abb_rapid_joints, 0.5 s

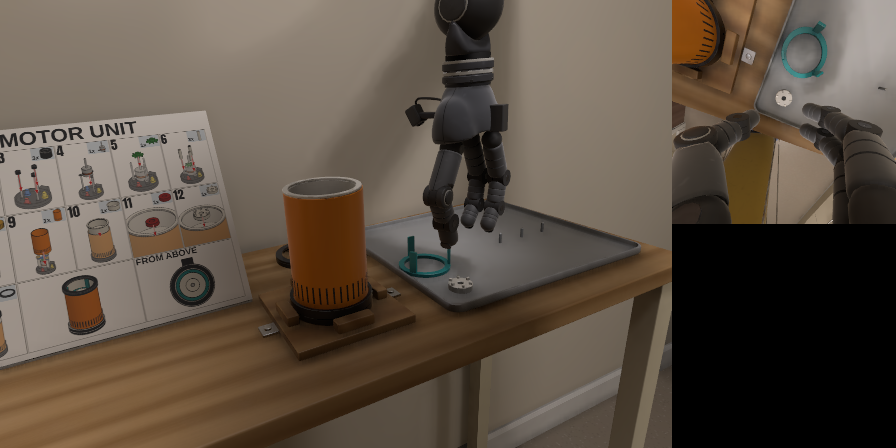R joints 93 41 -126 137 -64 -22 -89, 440 -206 106, -2 -1 -100, 0 -100 1, 55, tips 0 -44 177, 15 33 178, -15 33 178. Torso joints 901. Base. Camera 163 308 307, 68 -66 -32, -71 -70 -7
MoveAbsJ [93.4,40.7,-126.5,137.3,-64.2,-21.9,-89.2], vmax, fine, tool0;
g_MoveTo 54.5;
Set_thumb [0.0,-44.0,176.7];
Set_index [15.2,33.1,178.2];
Set_middle [-15.2,32.9,178.2];
Set_torso [900.7];
Set_base [0.0,0.0,0.0];

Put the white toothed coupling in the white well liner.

MoveAbsJ [85.8,41.8,-124.2,133.4,-64.1,-26.7,-93.3], vmax, fine, tool0;
g_MoveTo 40.5;
Set_thumb [0.0,-33.1,176.8];
Set_index [15.2,29.9,178.2];
Set_middle [-15.2,29.8,178.2];
